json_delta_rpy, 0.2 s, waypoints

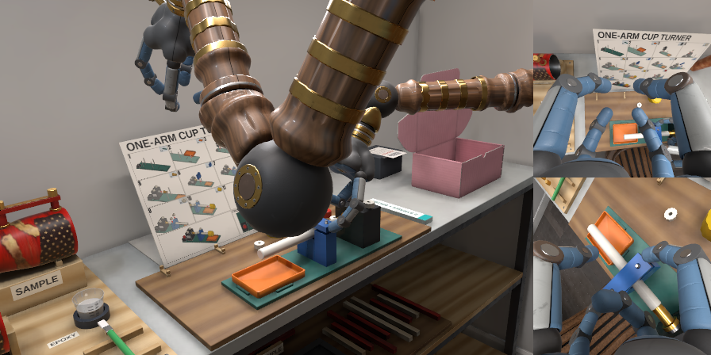R 509 44 118, 5 63 -78, -9 -77 -63, 15, tips 0 -60 178, 54 -1 179, 0 -26 113, -51 5 177. L 678 237 391, 55 -15 -82, 55 -67 50, 53, tips 0 37 179, 36 0 179, 0 -36 179, -37 0 179. Base. Camera -145 686 515, 74 -59 -32, -63 -77 -5

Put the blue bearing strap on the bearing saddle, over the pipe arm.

{"right": {"position": {"x": 0.3, "y": -0.7, "z": -5.8}, "rotation": {"roll": -0.4, "pitch": -0.2, "yaw": 0.5}, "thumb": {"thumb_x": 0.0, "thumb_y": -0.1, "thumb_z": 0.0}, "index": {"index_x": -9.5, "index_y": 0.2, "index_z": -2.0}, "middle": {"middle_x": 0.0, "middle_y": -0.2, "middle_z": 0.5}, "ring": {"ring_x": 10.3, "ring_y": -0.4, "ring_z": -2.8}}, "left": {"position": {"x": 0.1, "y": -0.3, "z": 0.6}, "index": {"index_x": 0.2, "index_y": 0.7, "index_z": -0.2}, "middle": {"middle_x": 0.2, "middle_y": 0.3, "middle_z": -0.2}, "ring": {"ring_x": -0.1, "ring_y": -0.1, "ring_z": 0.0}}, "base": {"forward": 0.1, "left": -0.3, "turn_left": -0.1}}
